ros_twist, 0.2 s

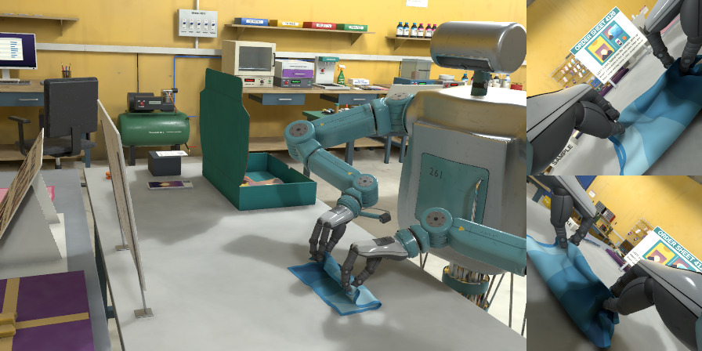R 478 -101 44, 42 5 -91, 90 10 42, 0, tips 15 37 125, 21 50 125, 5 48 126. L 522 47 46, 38 -18 -91, -82 39 -42, 0, tips 14 -38 125, 21 -52 126, 3 -50 125. Base. Camera 1287 769 568, -56 -78 -27, -82 57 5

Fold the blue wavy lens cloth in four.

right_twist: {linear: {x: 0.031, y: -0.011, z: 0.006}, angular: {x: 0.00, y: -0.16, z: 0.00}}
right_gripper: {position: 0.000}
right_thumb: {thumb_x: 0.000, thumb_y: 0.000, thumb_z: 0.000}
right_index: {index_x: 0.000, index_y: 0.000, index_z: 0.000}
right_middle: {middle_x: 0.000, middle_y: 0.000, middle_z: 0.000}
left_twist: {linear: {x: 0.028, y: -0.001, z: -0.002}, angular: {x: -0.07, y: -0.15, z: 0.00}}
left_gripper: {position: 0.000}
left_thumb: {thumb_x: 0.000, thumb_y: 0.000, thumb_z: 0.000}
left_index: {index_x: 0.000, index_y: 0.000, index_z: 0.000}
left_middle: {middle_x: 0.000, middle_y: 0.000, middle_z: 0.000}
cmd_vel: {linear: {x: 0.000, y: 0.000}, angular: {z: 0.00}}
